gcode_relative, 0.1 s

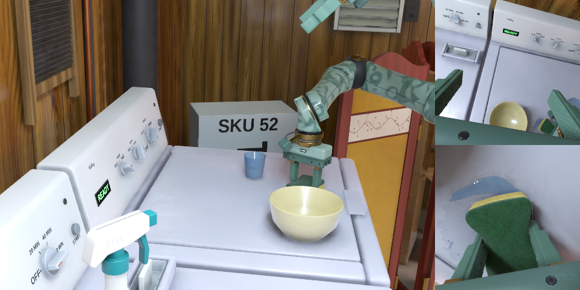R 473 -157 18, 0 0 -100, 87 -50 0, 49. L 508 123 460, 69 0 -72, 0 -100 0, 110. Camera 547 1168 571, 11 -94 -32, -99 -12 3

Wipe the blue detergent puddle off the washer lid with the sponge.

T1 G91 G1 X4.2 Y-2.5 Z8.0 A0.0 B0.0 C0.0 S47.8
